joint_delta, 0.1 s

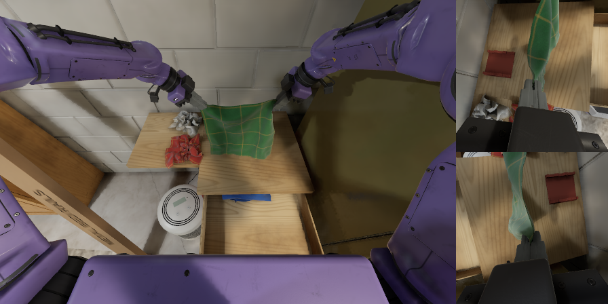R joints 154 -4 -5 90 51 -64 -94, 585 -179 1181, 24 35 -91, 97 1 26, 5. L joints 148 15 20 90 29 -53 -84, 584 94 1180, 21 -57 -79, -97 1 -26, 2. Torso joints 823. Base. Head 0 54. Camera 123 0 1529, 58 0 -81, 0 -100 0

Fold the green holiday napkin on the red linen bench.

R500500500500500500500495 L500500500500500500500498 B500500500 E500499
